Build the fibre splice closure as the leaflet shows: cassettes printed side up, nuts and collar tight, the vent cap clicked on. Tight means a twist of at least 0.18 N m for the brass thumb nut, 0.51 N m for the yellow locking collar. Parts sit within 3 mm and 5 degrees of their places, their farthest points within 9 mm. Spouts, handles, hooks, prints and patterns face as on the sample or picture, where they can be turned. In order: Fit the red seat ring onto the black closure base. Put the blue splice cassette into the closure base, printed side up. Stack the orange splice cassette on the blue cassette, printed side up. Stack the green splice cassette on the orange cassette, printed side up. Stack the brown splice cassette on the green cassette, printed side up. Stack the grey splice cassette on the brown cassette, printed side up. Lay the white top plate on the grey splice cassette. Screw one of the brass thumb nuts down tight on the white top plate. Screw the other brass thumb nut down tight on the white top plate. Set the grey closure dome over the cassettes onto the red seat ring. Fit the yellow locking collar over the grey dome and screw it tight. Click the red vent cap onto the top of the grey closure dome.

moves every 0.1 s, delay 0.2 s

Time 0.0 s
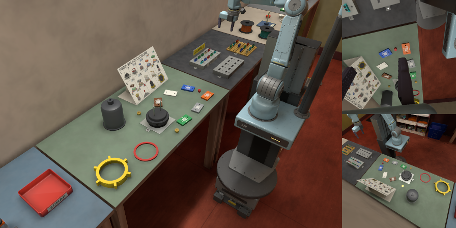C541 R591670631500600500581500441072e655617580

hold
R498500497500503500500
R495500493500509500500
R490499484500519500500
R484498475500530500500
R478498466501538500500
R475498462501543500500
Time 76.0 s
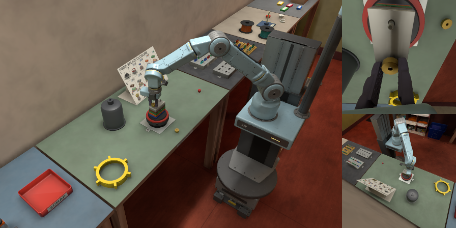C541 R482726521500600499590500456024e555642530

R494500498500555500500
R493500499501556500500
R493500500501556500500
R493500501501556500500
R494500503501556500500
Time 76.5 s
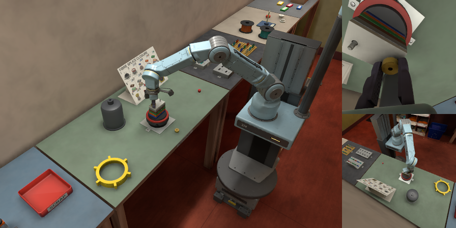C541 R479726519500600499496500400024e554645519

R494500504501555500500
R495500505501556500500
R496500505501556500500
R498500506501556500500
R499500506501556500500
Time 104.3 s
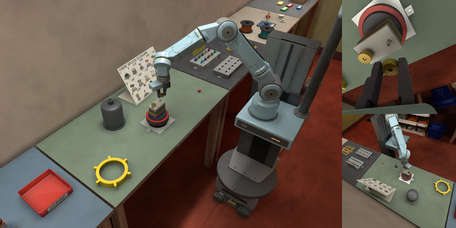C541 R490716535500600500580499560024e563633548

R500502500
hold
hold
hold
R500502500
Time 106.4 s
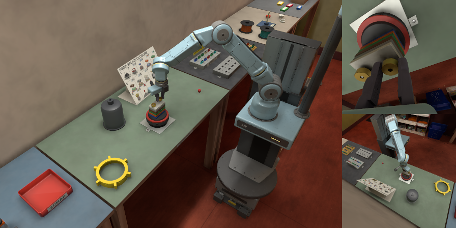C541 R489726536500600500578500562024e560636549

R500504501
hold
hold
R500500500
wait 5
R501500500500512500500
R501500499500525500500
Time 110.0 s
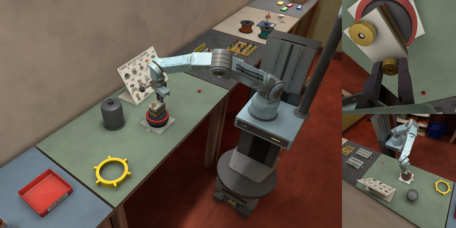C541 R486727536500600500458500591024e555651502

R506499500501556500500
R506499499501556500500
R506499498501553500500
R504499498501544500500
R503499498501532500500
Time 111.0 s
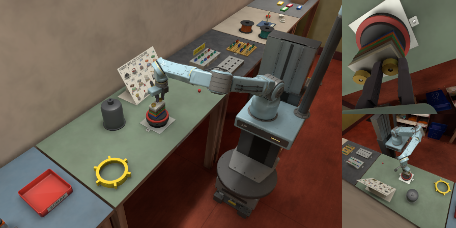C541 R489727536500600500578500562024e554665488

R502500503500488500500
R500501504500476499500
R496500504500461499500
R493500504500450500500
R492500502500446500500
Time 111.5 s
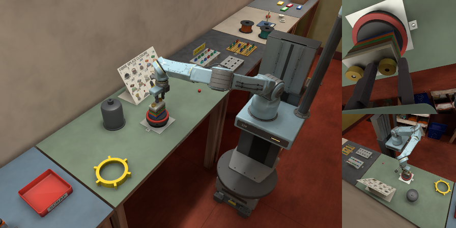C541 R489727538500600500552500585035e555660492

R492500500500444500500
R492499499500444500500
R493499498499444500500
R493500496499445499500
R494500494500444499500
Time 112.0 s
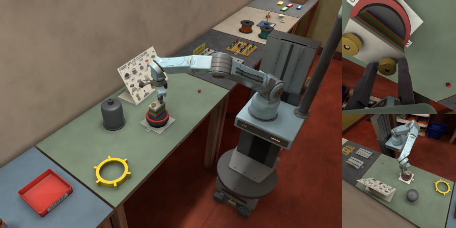C541 R485727538499600500453500588035e555651504

R496500493500444500500
R497499492500445500500
R499500492500444500500
R500501492500444500500
R502500493500445499500
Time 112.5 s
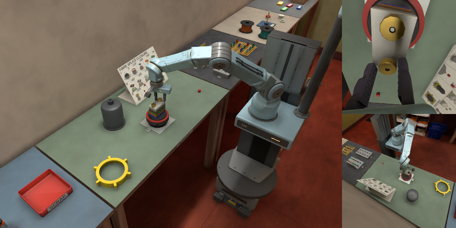C541 R483726534500600500401500514035e555646511

R504500493500445499500
R505500493500445500500
R507500495500444500500
R507500497500444499500
R508500498500445499500
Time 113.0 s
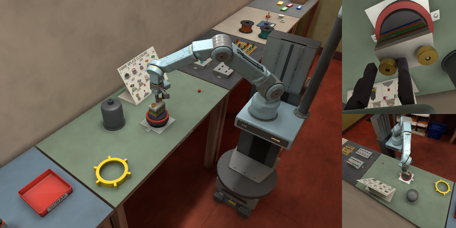C541 R485727530500600500447500415035e558640521

R508500499500444500500
R508499501499444500500
R508500503499444499500
R507500505500445500500
R505500506500445500500
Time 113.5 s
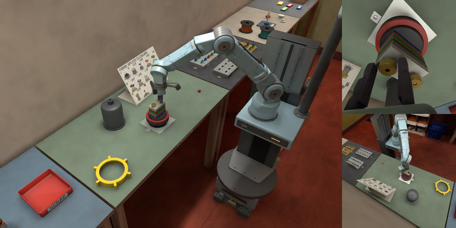C541 R489727530500600500538500407035e560636529

R504500507500445500500
R503500508500444500500
R502499508500443500500
R499500508500444500500
R498501507499446499500
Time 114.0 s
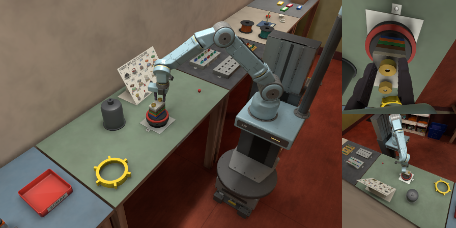C541 R491726534500600501599500486035e561634540

R497500505499456499500
R496500503500468500465
R496500500500483500500
R497500499
R499500500500500500500
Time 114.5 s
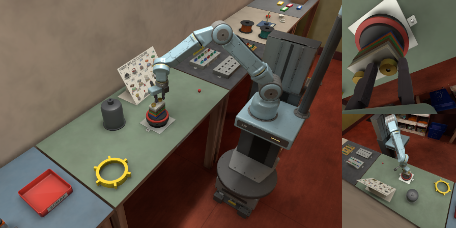C541 R490726536500600500578500562026e560637549

hold
hold
hold
hold
R501500500500512500500
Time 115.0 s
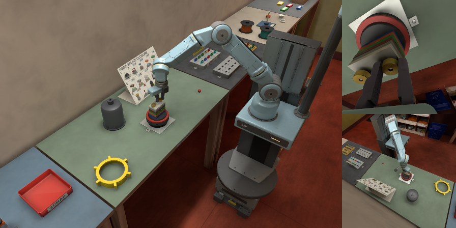C541 R489727536500600500578500563024e560637549

R502500499500525500500
R502500497500540500500
R502500496500551500500
R501500495501556500500
R500500495501555500500
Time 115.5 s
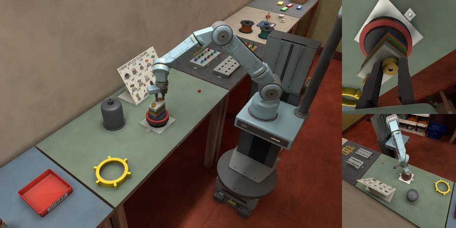C541 R490727535500600500597500523024e560636546

R498500495501556500500
R497500496501556500500
R496500496501556500500
R496500497501555500500
R495500498501556500500
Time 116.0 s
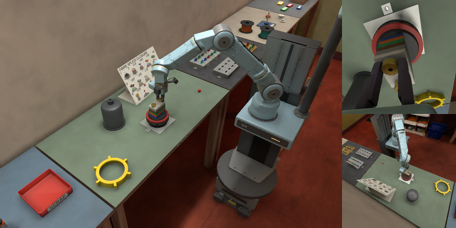C541 R489727531501600500560499420024e560636533

R494500500501556500500
R494500501501556500500
R494500502501556500500
R495500503501556500500
R495500504501556500500
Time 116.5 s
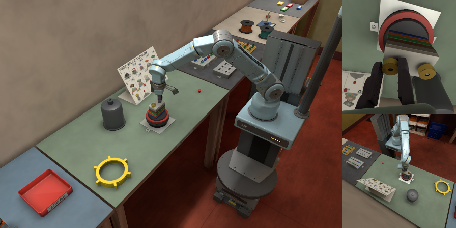C541 R486727531500600499471499404024e559638525

R496500505501555500500
R497500506501556500500
R499500506501556500500
R500500507501555500500
R501499507500556500500
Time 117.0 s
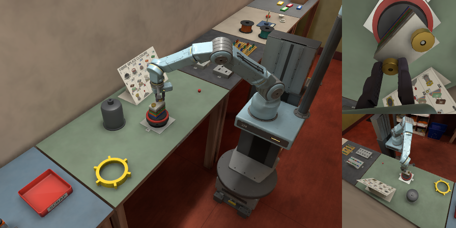C541 R484727533500600499401500487024e556644514

R502499506500556500500
R503499506500556500500
R504499505500555500500
R505499504500555500500
R506499503501556500500
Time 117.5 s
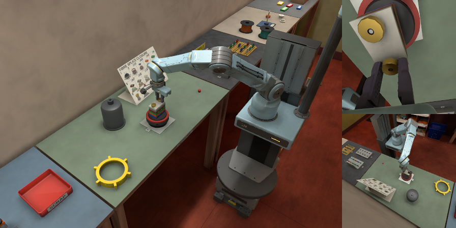C541 R485727536499600499439500579024e555649504

R506499502501556500500
R506499501500556500500
R506499499500556500500
R506499498501554500500
R505499498501544500500
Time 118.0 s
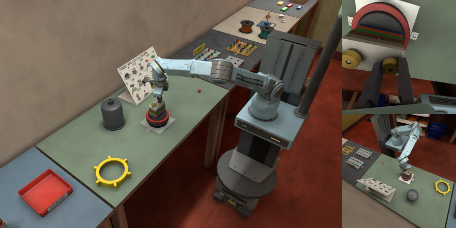C541 R488727537499600500529500596024e555656496

R503499498500532500500
R502499499500517500500
hold
hold
R502499501500500500511
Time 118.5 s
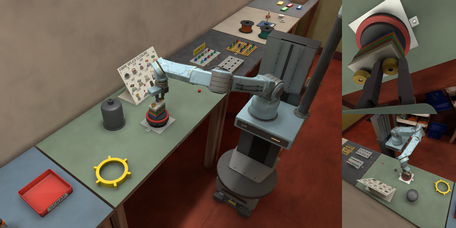C541 R489727536500600500578500562024e554664489

R502499502500498500500
R502499503500488500500
R500500504500476500500
R496500504500461500500
R494500504500450499500
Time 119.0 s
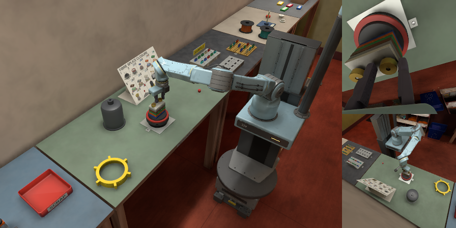C541 R490727537499600500570500571035e555663489

R492500503500445499500
R492500500500444500500
R492500498500444500500
R492500497500444500500
R493500496499444500500
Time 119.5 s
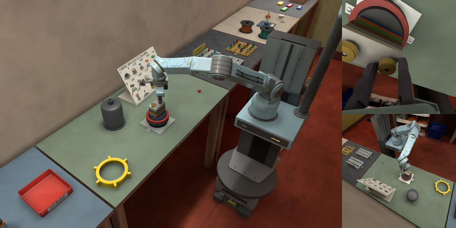C541 R486727538500600500483500599035e555654499

R494499494499445499500
R496499494500445499500
R497500493500444500500
R499500492500444500500
R500500492500444500500
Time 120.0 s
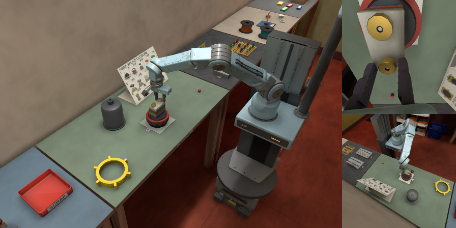C541 R483727535500600500406500535035e555647510

R502500492500445500500
R504500493500444499500
R505500494500444499500
R506500495500444499500
R507500496499444500500
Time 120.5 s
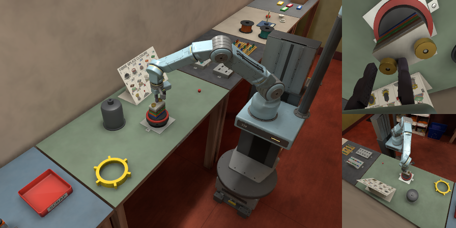C541 R484727531501600500431500428035e557641520

R508500498499444500500
R509500500500445500500
R508499501500445500500
R507500503500444500500
R507500505500444500500
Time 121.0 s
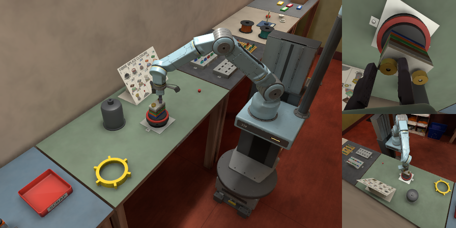C541 R488727530500600500517500401035e559637527

R506500506500444500500
R505500507500445500500
R503500508500444499500
R501500508500445500500
R499500508499444500500
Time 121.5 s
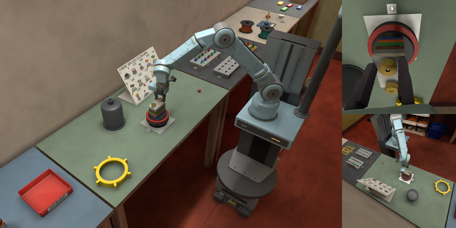C541 R491727533500600501594500466035e561634538

R498500507500446500500
R496500505500456500500
R496500502500469499465
R496500501500483500500
R498500499500494500500
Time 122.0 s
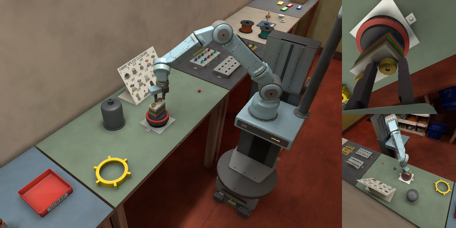C541 R490726536500600501584500554035e561636548

R500500500
hold
hold
R501500499500512500500
R502500498500526500500
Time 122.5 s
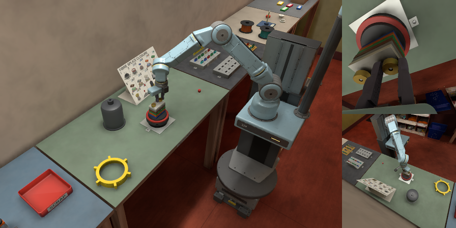C541 R489726536500600501578500563024e560637549

R503501496500540500500
R502501495500550500500
R501500495500554500500
R500500494500555500500
R499500495500556500500
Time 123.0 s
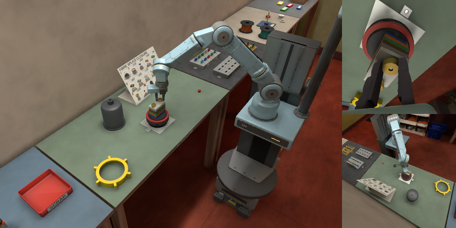C541 R490727534500600500600500492024e560635542

R497500495501557500500
R496500496501556500500
R495500497501556500500
R495500498501556500500
R494500499501556500500
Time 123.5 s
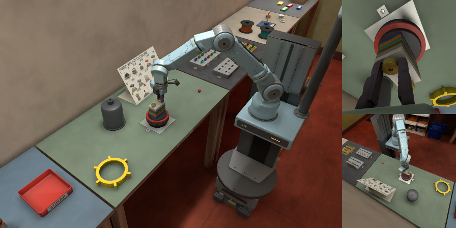C541 R489727531501600500543500410024e560636531

R494500501501556500500
R494500502501556500500
R494500503501556500500
R495500504501555500500
R496500505501555500500
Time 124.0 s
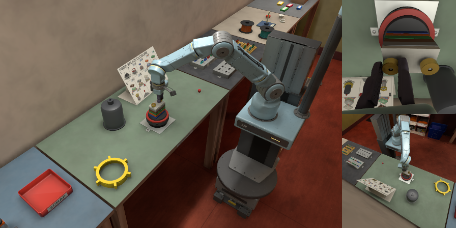C541 R486727531501600499451499413024e558639523

R497500506501556500500
R498500507501556500500
R500500507501556500500
R501500507501556500500
R502500507501556500500
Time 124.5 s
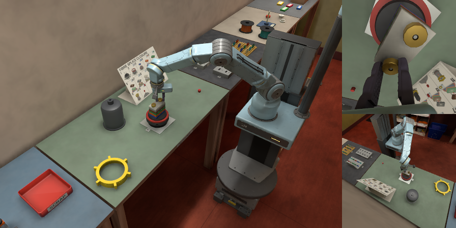C541 R484727534500600499400500508024e556645512

R504500506501555500500
R505500506500555500500
R506500504500556500500
R507500503501556500500
R507500502501556500500
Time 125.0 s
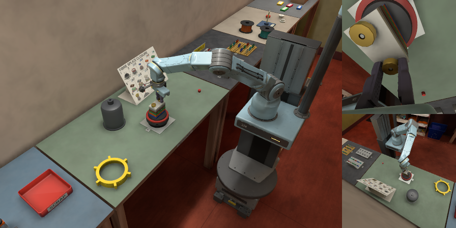C541 R485727536499600499457500590024e555651503

R507499501500556500500
R507499499500556500500
R507499498500554500500
R505499498500544500500
R504499498500532500500
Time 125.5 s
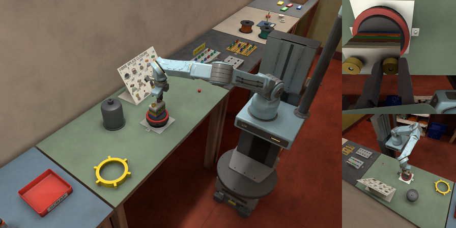C541 R488727537499600500548500588024e555658494

R502499498500517500500
hold
hold
R502499501500500500511
R503499502500498499500
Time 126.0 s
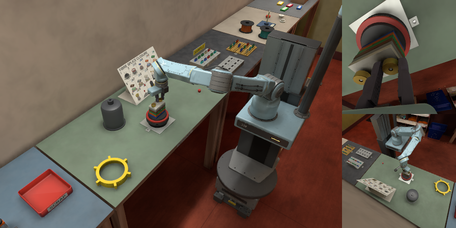C541 R489727536499600500578500562024e554664489

R503499503500488499500
R500501504500476500500
R497501504500463500500
R494500503500452500500
R492500503500447500500
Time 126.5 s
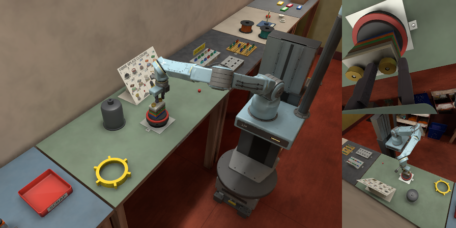C541 R490727537500600500561500579035e555661490

R492500501500446500500
R492500499499446499500
R492499497499446499500
R493500496500446500500
R494500495500447500500
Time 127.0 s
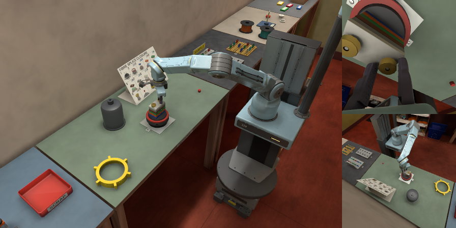C541 R485727538500600500457500590035e555651504

R496500494500447500500
R497500493499447500500
R498500492500447499500
R499500493500446499500
R501500492500446500500
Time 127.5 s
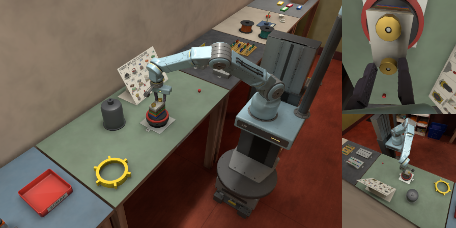C541 R483727534500600499403500523035e555646511

R503499493500446500500
R505500493500447499500
R506500495500447499500
R507500496499447500500
R507500497499446500500
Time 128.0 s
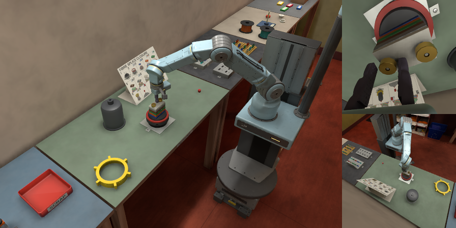C541 R485727530501600500436501423035e557641521

R507500499500447500500
R507500499500446500500
R508500502500446500500
R508500504500446500500
R507499505500447500500
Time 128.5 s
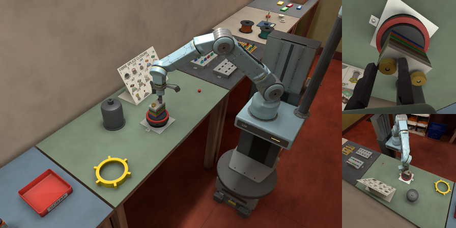C541 R488727530500600500522500402035e559637528

R505500505500448500500
R502500505500458499500
R500500505500469500465
R499500503500483500500
R498500502
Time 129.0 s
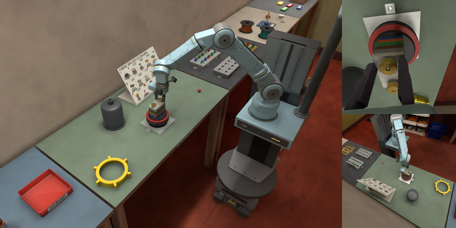C541 R491727532500600501591500459035e561635538

hold
hold
hold
hold
R500500499500508500500
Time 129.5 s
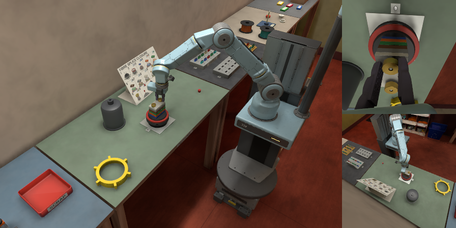C541 R490727533500600501593500464024e560635539

R499501498500518500500
R499501497500528500500
R498501496500535500500
R497501497500538500500
R497500497500539500500
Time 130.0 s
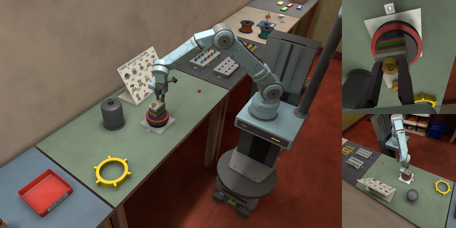C541 R490727532500600501573500432023e560635535

R497500498500539500500
R497500498500538500500
R501500500500495500500
hold
hold
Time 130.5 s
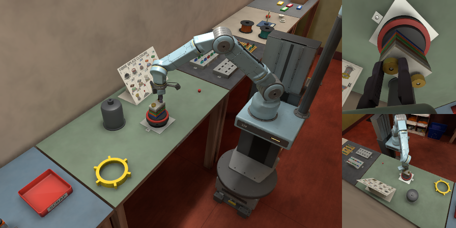C541 R488727531501600500526500403023e559637530

R500500500
hold
R500500500500498500515
hold
R500500500500499500500
hold
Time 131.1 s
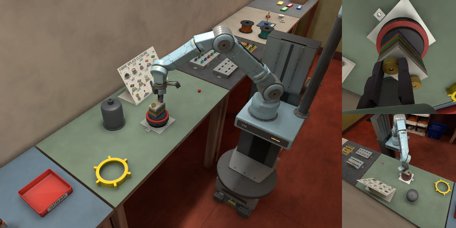C541 R489727531501600500542500409024e560636531

hold
hold
R501494498
R501485497500503499500
R502471498501517496500
R501460499502532493500
